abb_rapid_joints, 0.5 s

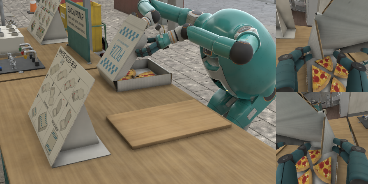R joints 123 81 -77 133 -146 59 4, 597 -98 185, 87 35 -34, 30 -93 -19, 57, tips 0 -39 145, 12 36 146, -12 35 146. L joints 106 77 -57 132 -144 62 -7, 599 99 180, 87 -37 -34, -32 -93 18, 57, tips 0 38 145, 12 -37 146, -12 -33 146. Torso joints 304. Base. Camera 1270 1653 647, -37 -85 -37, -92 39 0
T_ROB_R: MoveAbsJ [123.0,80.7,-76.8,133.4,-146.4,58.8,4.4], vmax, fine, tool0;
T_ROB_R: g_MoveTo 57.0;
T_ROB_R: Set_thumb [0.0,-38.8,145.5];
T_ROB_R: Set_index [11.5,36.1,146.2];
T_ROB_R: Set_middle [-11.5,34.6,146.1];
T_ROB_L: MoveAbsJ [105.8,77.5,-56.7,132.3,-143.9,62.2,-6.7], vmax, fine, tool0;
T_ROB_L: g_MoveTo 56.6;
T_ROB_L: Set_thumb [0.0,38.5,145.4];
T_ROB_L: Set_index [11.5,-37.1,146.4];
T_ROB_L: Set_middle [-11.5,-33.3,146.3];
Set_torso [304.3];
Set_base [0.0,0.0,0.0];

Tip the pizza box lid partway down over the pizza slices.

T_ROB_R: MoveAbsJ [115.8,90.0,-78.6,141.4,-152.0,42.7,5.3], vmax, fine, tool0;
T_ROB_R: g_MoveTo 49.8;
T_ROB_R: Set_thumb [0.0,-38.9,145.4];
T_ROB_R: Set_index [11.5,29.4,146.6];
T_ROB_R: Set_middle [-11.5,26.9,145.2];
T_ROB_L: MoveAbsJ [95.6,87.7,-55.6,139.8,-144.8,44.0,-6.9], vmax, fine, tool0;
T_ROB_L: g_MoveTo 50.5;
T_ROB_L: Set_thumb [0.0,38.6,145.4];
T_ROB_L: Set_index [11.5,-27.2,145.8];
T_ROB_L: Set_middle [-11.5,-31.2,145.5];
Set_torso [302.0];
